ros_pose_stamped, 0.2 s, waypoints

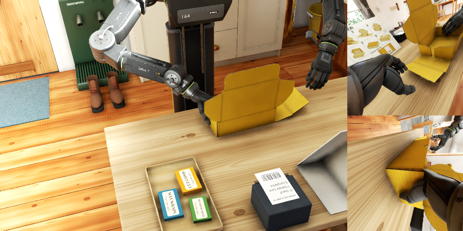R 566 -80 23, 66 0 -75, -4 100 -3, 5, tips 12 33 104, 17 50 104, 3 51 104, -10 51 102, -23 51 91. L 511 300 82, -4 -38 -93, -91 39 -12, 44, tips 13 -11 105, 18 -67 105, 3 -68 105, -10 -69 102, -23 -70 92. Base. Camera 1597 -351 896, -78 11 -62, 19 98 -7
right_pose: {position: {x: 0.5662, y: -0.0797, z: 0.0234}, orientation: {x: -0.024, y: 0.936, z: -0.007, w: 0.352}}
right_gripper: {position: 0.0046}
right_thumb: {thumb_x: 0.0121, thumb_y: 0.0332, thumb_z: 0.1039}
right_index: {index_x: 0.0168, index_y: 0.0500, index_z: 0.1043}
right_middle: {middle_x: 0.0031, middle_y: 0.0508, middle_z: 0.1043}
right_ring: {ring_x: -0.0103, ring_y: 0.0510, ring_z: 0.1022}
right_little: {little_x: -0.0232, little_y: 0.0507, little_z: 0.0914}
left_pose: {position: {x: 0.5106, y: 0.3001, z: 0.0819}, orientation: {x: 0.531, y: -0.826, z: 0.151, w: 0.119}}
left_gripper: {position: 0.0441}
left_thumb: {thumb_x: 0.0128, thumb_y: -0.0111, thumb_z: 0.1045}
left_index: {index_x: 0.0175, index_y: -0.0674, index_z: 0.1054}
left_middle: {middle_x: 0.0034, middle_y: -0.0682, middle_z: 0.1053}
left_ring: {ring_x: -0.0103, ring_y: -0.0686, ring_z: 0.1024}
left_little: {little_x: -0.0231, little_y: -0.0700, little_z: 0.0918}
base: {forward: 0.0000, left: 0.0000, turn_left: 0.000}

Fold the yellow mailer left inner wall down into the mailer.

right_pose: {position: {x: 0.5684, y: -0.0803, z: 0.0160}, orientation: {x: -0.023, y: 0.933, z: -0.009, w: 0.360}}
right_gripper: {position: 0.0000}
right_thumb: {thumb_x: 0.0153, thumb_y: 0.0528, thumb_z: 0.0950}
right_index: {index_x: 0.0173, index_y: 0.0445, index_z: 0.1027}
right_middle: {middle_x: 0.0040, middle_y: 0.0482, middle_z: 0.1038}
right_ring: {ring_x: -0.0098, ring_y: 0.0475, ring_z: 0.1015}
right_little: {little_x: -0.0226, little_y: 0.0493, little_z: 0.0910}
left_pose: {position: {x: 0.5093, y: 0.2990, z: 0.0601}, orientation: {x: 0.534, y: -0.823, z: 0.152, w: 0.119}}
left_gripper: {position: 0.0442}
left_thumb: {thumb_x: 0.0129, thumb_y: -0.0106, thumb_z: 0.1045}
left_index: {index_x: 0.0175, index_y: -0.0676, index_z: 0.1054}
left_middle: {middle_x: 0.0034, middle_y: -0.0682, middle_z: 0.1054}
left_ring: {ring_x: -0.0103, ring_y: -0.0684, ring_z: 0.1023}
left_little: {little_x: -0.0231, little_y: -0.0696, little_z: 0.0913}
base: {forward: 0.0000, left: -0.0001, turn_left: 0.000}
